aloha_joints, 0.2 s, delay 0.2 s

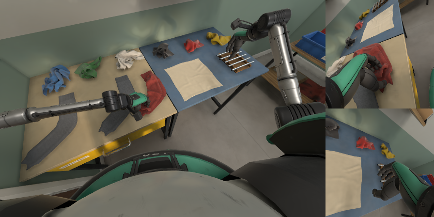R joints 34 43 -6 87 34 -78 16, 581 -437 949, 0 0 -100, 97 -25 0, 44, tips 16 17 124, 21 76 125, 4 76 125, -13 76 122, -28 78 109. L joints 66 51 -97 119 32 -44 44, 386 54 800, 0 0 -100, -72 70 0, 42, tips 15 -18 124, 21 -75 125, 4 -75 125, -13 -76 122, -28 -78 109. Torso joints 284. Base. Head -8 57. Camera 103 -9 1319, 46 -7 -88, -13 -99 1
[1.144, 0.892, -1.699, 2.083, 0.565, -0.762, 0.767, 0.44, 0.015, -0.018, 0.124, 0.021, -0.075, 0.125, 0.004, -0.075, 0.125, -0.013, -0.076, 0.122, -0.028, -0.078, 0.109, 0.597, 0.751, -0.097, 1.525, 0.596, -1.357, 0.276, 0.46, 0.016, 0.017, 0.124, 0.021, 0.076, 0.125, 0.004, 0.076, 0.125, -0.013, 0.076, 0.122, -0.028, 0.078, 0.109, 0.284, 0.000, 0.000, 0.000, -0.132, 1.001]

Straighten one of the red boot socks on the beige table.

[1.133, 0.889, -1.701, 2.071, 0.556, -0.750, 0.768, 0.44, 0.015, -0.019, 0.124, 0.021, -0.075, 0.125, 0.004, -0.076, 0.125, -0.013, -0.074, 0.122, -0.028, -0.076, 0.109, 0.599, 0.750, -0.098, 1.522, 0.596, -1.357, 0.276, 0.46, 0.015, 0.017, 0.124, 0.021, 0.076, 0.125, 0.004, 0.076, 0.125, -0.013, 0.077, 0.122, -0.028, 0.078, 0.109, 0.284, 0.000, 0.000, 0.000, -0.132, 1.001]
